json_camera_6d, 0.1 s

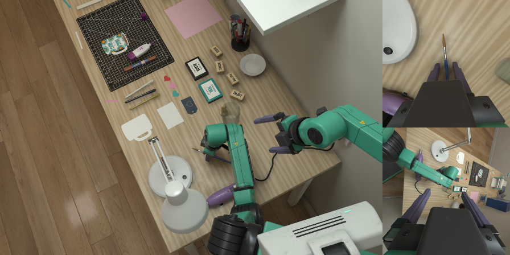R 206 22 1072, -39 7 92, -48 -87 -14, 80. L 73 103 1500, -3 35 93, 40 -85 34, 33. Camera 1423, -10 -41 -91
{"right": {"position": [0.206, 0.022, 1.072], "rotation": [-0.786, 0.492, -0.374, -0.478, -0.867, -0.138], "gripper": 0.080}, "left": {"position": [0.073, 0.103, 1.500], "rotation": [-0.915, -0.385, 0.116, 0.401, -0.852, 0.336], "gripper": 0.033}}

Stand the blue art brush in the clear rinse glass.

{"right": {"position": [0.206, 0.022, 1.072], "rotation": [-0.786, 0.492, -0.374, -0.478, -0.867, -0.138], "gripper": 0.080}, "left": {"position": [0.072, 0.103, 1.500], "rotation": [-0.915, -0.386, 0.116, 0.402, -0.852, 0.335], "gripper": 0.000}}
